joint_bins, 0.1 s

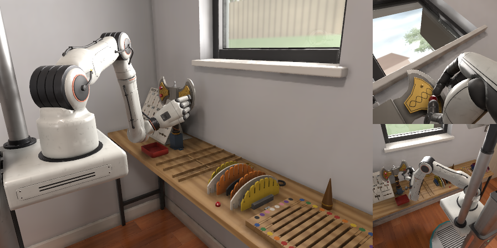R joints -45 68 99 106 -136 109, 664 324 281, 93 35 15, 24 -84 49, 3, tips 25 48 155, 26 81 157, 10 64 89, -15 61 79, -32 60 72. Torso joints 585. Base. Camera -50 -785 555, 51 81 -29, 84 -55 -4

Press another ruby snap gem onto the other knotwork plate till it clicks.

124 129 125 140 126 125 1 128 128 128 128 128 128 128 128 128 128 128 128 128 128 128 128 128 128 128
